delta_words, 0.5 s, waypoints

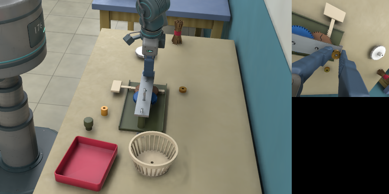R 46 690 1082, 1 98 20, 4 -20 98, 23. Camera 771, 3 60 80, 100 -5 0

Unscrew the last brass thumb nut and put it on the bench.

R left 12 down 1 near 6 ccw 69 close 23
